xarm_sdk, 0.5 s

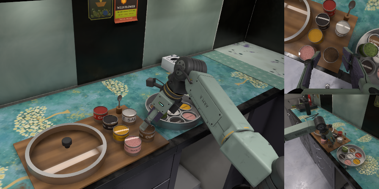R 758 242 925, 42 11 -90, 26 -97 0, 64. Camera 310 769 1440, 59 -63 -51, -70 -71 7
arm.set_servo_cartesian([758.4, 241.7, 925.4, -179.9, -25.7, 15.1])
arm.set_gripper_position(454)

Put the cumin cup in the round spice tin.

arm.set_servo_cartesian([758.5, 243.8, 896.0, -179.9, -25.7, 15.1])
arm.set_gripper_position(333)
